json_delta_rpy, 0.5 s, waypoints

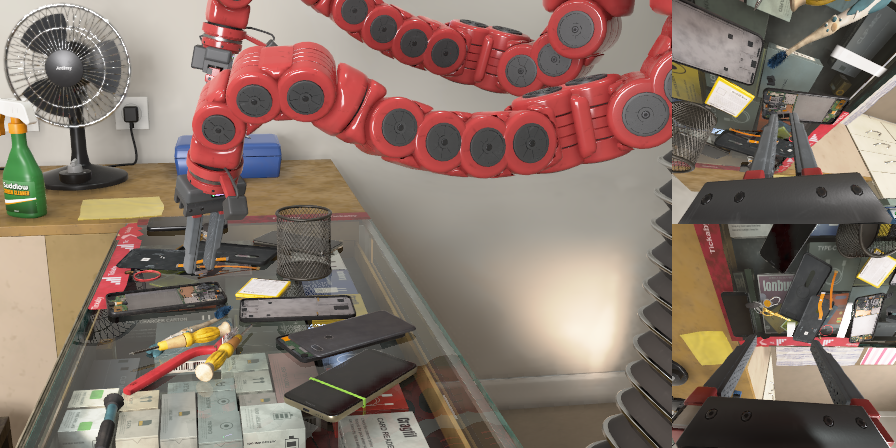R 732 -215 978, 21 -2 -98, 9 100 0, 80. L 740 47 842, 17 -37 -91, 90 43 -1, 17. Camera 692 1067 1183, -13 -95 -27, -99 13 0

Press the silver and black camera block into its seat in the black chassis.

{"right": {"position": {"x": -0.1, "y": -0.1, "z": -0.1}, "rotation": {"roll": 0.0, "pitch": 0.1, "yaw": 0.0}}, "left": {"position": {"x": 7.5, "y": -30.0, "z": -22.4}, "rotation": {"roll": 0.4, "pitch": -0.4, "yaw": -14.9}, "grip": 0.13}}
